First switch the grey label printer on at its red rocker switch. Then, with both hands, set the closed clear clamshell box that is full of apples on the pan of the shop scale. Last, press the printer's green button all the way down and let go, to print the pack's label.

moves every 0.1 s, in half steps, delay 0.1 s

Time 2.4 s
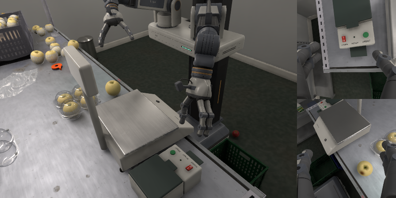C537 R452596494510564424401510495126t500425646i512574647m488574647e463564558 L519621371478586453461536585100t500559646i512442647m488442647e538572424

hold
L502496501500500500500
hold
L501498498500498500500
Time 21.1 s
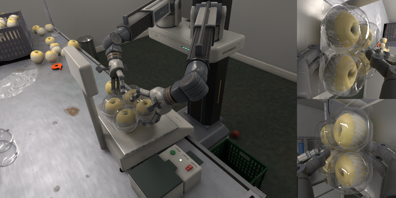C537 R459627427513559421461577551064t500461645i512545646m488540646e461590499 L478627401427559534461423550071t500545646i512461647m488454647e529590406

R501498503 L500498504
R501500503 L500500504
hold
hold
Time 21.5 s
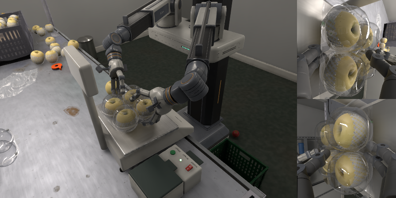C537 R459628427513559420461577551064t500460645i512544646m488539646e461590499 L478627401427559534461423551071t500546646i512462647m488455647e529591406

R502500501502500501500t500507499i500495500m500495500 L499500502t500494500i500506499m500505500
R501500503t500502500i500498500m500498500 Lt500498500i500502500m500502500
Rt500499500i500501500m500501500 L500500500t500501500i500499500m500499500
R500500504t500498500i500503500m500503500 L502500501t500502500i500497500m500497500
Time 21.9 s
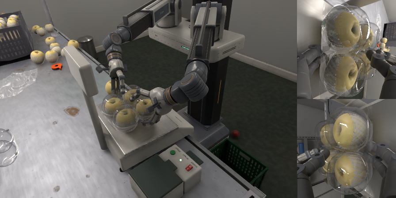C537 R459628427513559420461577551066t500459645i512544646m488539646e461590499 L478627401427559534461423551073t500547645i512462647m488454647e529591405

Rt500498500i500504500m500504500 L503500499t500503500i500496500m500496500
R497498505t500497500i500505500m500505500 L504498498t500503500i500495500m500495500
R496498507t500487500i500511500m500512500 L505496496t500511500i500483500m500488500
R494496510t500479499i500518500m500519500 L506496494t500514500i500483500m500490500
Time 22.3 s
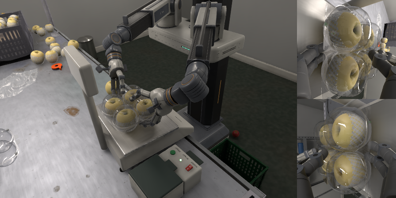C537 R458628428513560421461576551078t500453645i512550646m488545646e461590499 L478628400427559534461423551085t500553646i512455647m488448647e529591405

R492496514t500480499i500513500m500517500 L509494492t500509500m500494500
R489494519t500490500i500506500 L515494486t500501500
R484492528t500498501 L524490479
R481486537 L531486474498502499500
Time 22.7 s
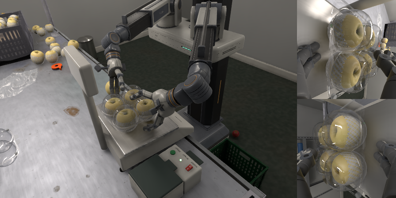C537 R456628431513560421461576551110t500435645i512563647m488562647e459590502 L481627397427559534461423551101t500560646i512442647m488442647e532590402

R480476551502500501500 L539478476491502495500
R481466561504500505500t500501500 L547472483482502492500
R485450570513500510500 L547470495473502491500
R490438575521500516500 L544472500468504488500
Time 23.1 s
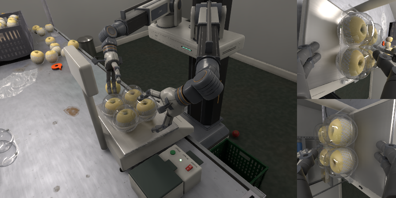C537 R452622442511563423458573554108t500437646i512563647m488562646e458583511 L490623393430566528459431559101t500560646i512442647m488442647e537583401

R493428577526502519500 L538474485465506485500
R495428573528502520500 L537476464466510483500
R497436565527500518500 L532484452468512484500
R499446555523500516500 L530492452469514482500
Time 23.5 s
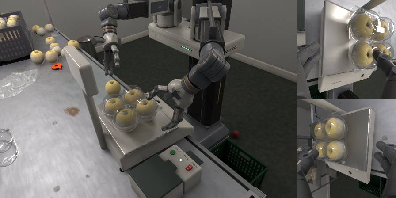C537 R450609457501577436450556566108t500437646i512563647m488562646e462566518 L498620386439578515456451576101t500560646i512442647m488442647e539574402

R499458541516500512500 L526500462467512481500
R499468530511500509500 L523506467466512483500
R499482518 L523512472466512483500
R500490507503500502500 L521514471466512483500
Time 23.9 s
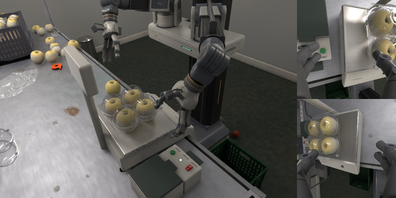C537 R450602463496582443447547571108t500437646i512563647m488562646e464558520 L503622378450587501459475588101t500560646i512442647m488442647e538571403

L520516472466510483500
L520516472467510486500
L521518475468512484500
L521516475466512483500
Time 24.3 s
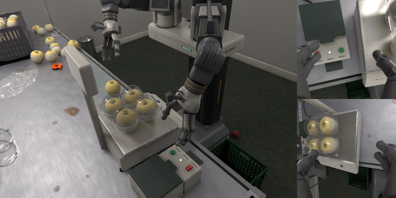C537 R450602463496582443447546571108t500437646i512563647m488562646e464558519 L507626372460590485465500594101t500560646i512442647m488442647e537573406

L521516475466510483500
L520516477465510485500
L516516479469510487500
L514512483475508488500
